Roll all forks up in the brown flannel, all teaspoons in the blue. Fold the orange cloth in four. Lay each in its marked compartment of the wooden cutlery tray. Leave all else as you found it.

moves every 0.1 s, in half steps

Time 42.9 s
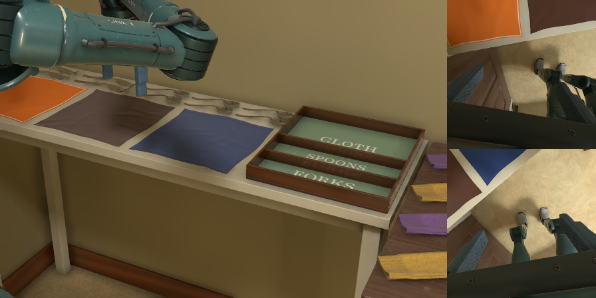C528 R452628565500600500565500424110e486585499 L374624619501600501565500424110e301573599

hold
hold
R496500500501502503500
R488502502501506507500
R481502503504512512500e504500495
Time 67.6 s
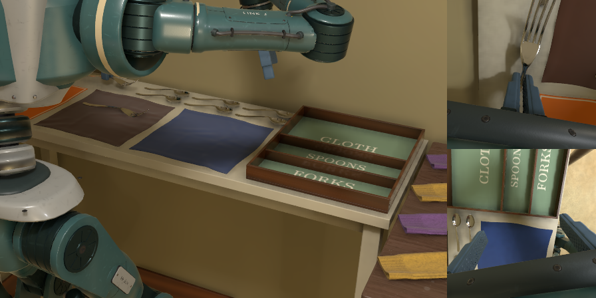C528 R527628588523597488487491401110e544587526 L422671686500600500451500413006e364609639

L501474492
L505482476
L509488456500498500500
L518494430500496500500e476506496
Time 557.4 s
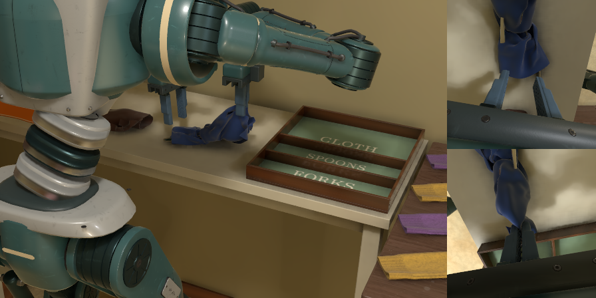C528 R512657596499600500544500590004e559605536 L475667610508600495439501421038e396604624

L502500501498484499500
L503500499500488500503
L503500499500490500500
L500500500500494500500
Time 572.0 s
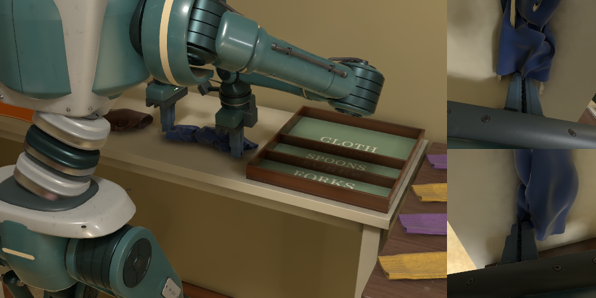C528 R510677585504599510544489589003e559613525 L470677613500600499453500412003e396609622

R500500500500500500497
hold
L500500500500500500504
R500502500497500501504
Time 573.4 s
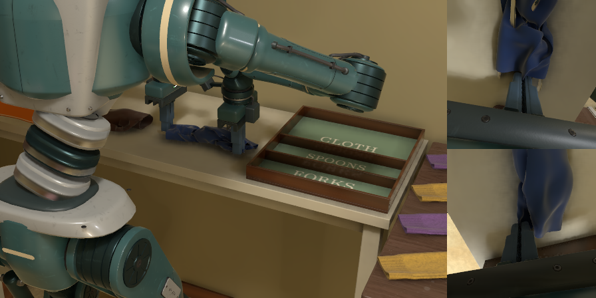C528 R510674585502600507544493589003e560611526 L469675613500600499453500412003e395608623

R508472506490500504500 L493480501
R510472506490500503500 L492480503
R510476506495500502500 L492480503
R510482508495500502500 L493484501e493484506
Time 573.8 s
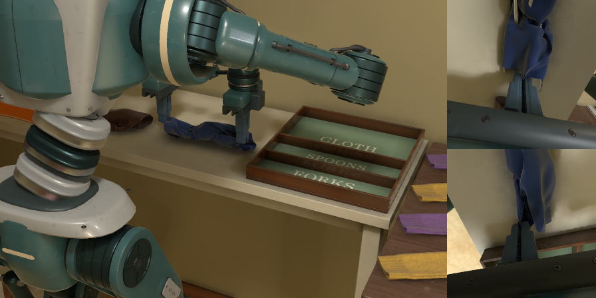C528 R512669586500600501544499590003e560608528 L467671614500600499453500412003e393606624

R511488511497498501500 L494488500500498500500
R511492515500496500500 L494492500
R512494518500494500500 L493492497499496502500
R512494522498492499500 L492492494499494502500
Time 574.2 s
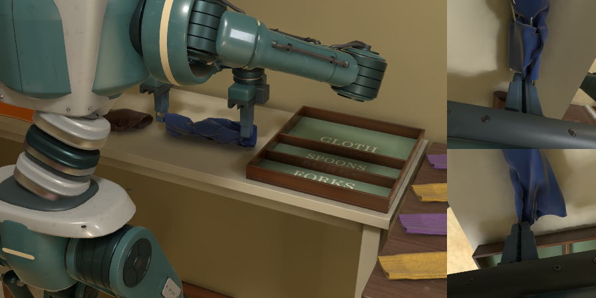C528 R515667590499600500541500591003e560607529 L466669613500600499455499411003e392604624

R514496525500492500500 L492492493500494500500
R515496526500490500500 L492492493500492500500
R515496526500488500500 L492494494502492501500
R515496526500490500500 L490494492502492501500
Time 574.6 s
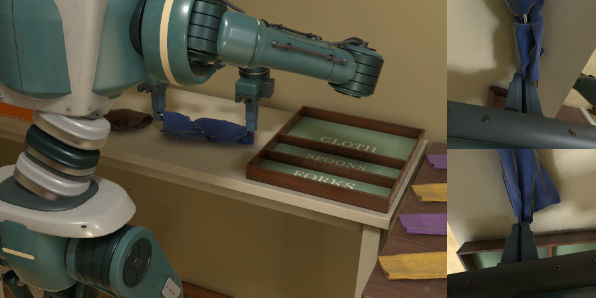C528 R518666596499600500534500594003e559606532 L464667611500600500460500408003e391604625

R514496523501490498500 L492496493500494500500
R512498518501492498500 L494496493500494500500
R510498513500494500500 L493498495
R507498509 L494498498499498502500
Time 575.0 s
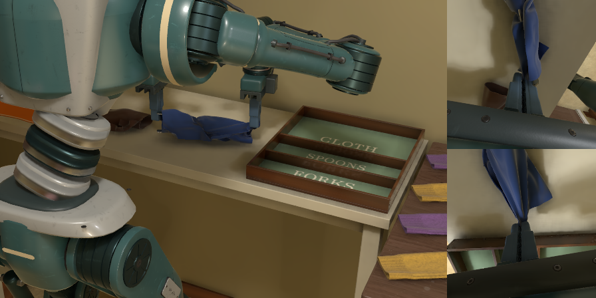C528 R519665600498600500528500596003e559606535 L463667610501600500464500407003e390604625

R507498505499498497500
hold
hold
R503500499
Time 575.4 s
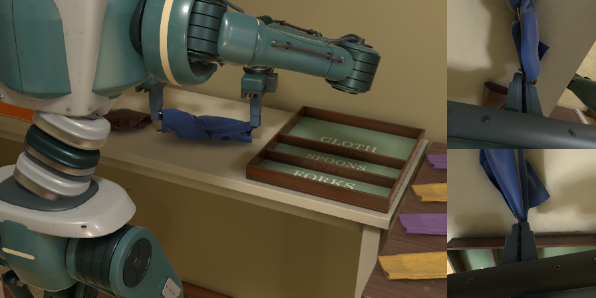C528 R520665600499600500527500596003e558606535 L463666610500600500464500407003e390604625

hold
hold
hold
hold
R506500500 L496502498500496500500
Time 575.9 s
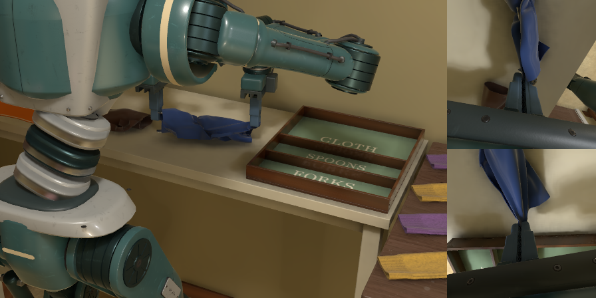C528 R520665600499600500527500596003e558606535 L463666610500600500464500407003e390604625

R507500503500498500500 L494502498500492500500
R508500506500496500500 L493500497499490502500
R510500508501494498500 L493500497499486502500
R511500509501494498500 L492500494501484503500
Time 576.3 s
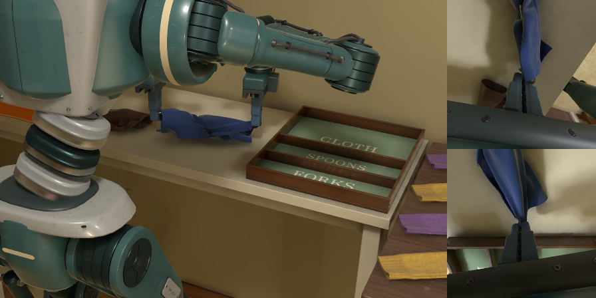C528 R520665601498600500524500597003e558606536 L463666609501600499472500404003e389604625

R513500510499492497500 L491500496501486503500
R512498507 L493500497499488502500
R511500505502498496500 L492502499499492502500
R510500502502498496500 L492502499501496503500
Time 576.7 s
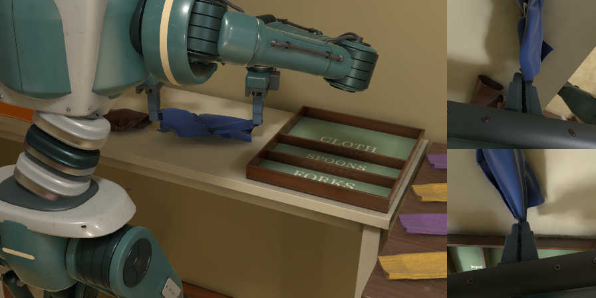C528 R521665603498600500520500598003e558606537 L462666608501600499480500402003e388605625

R509500499
hold
L494502500
hold
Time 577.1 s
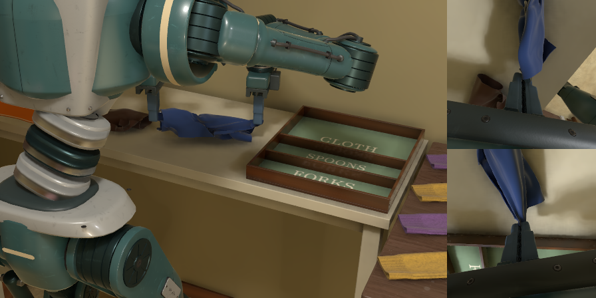C528 R521665603498600500519500598003e558606537 L462666608501600500481500402003e388605625

hold
R509500499
R510500502499500497500 L493502497498498504500
R511500505499498497500 L491502496
R512498507 L491502496499496502500
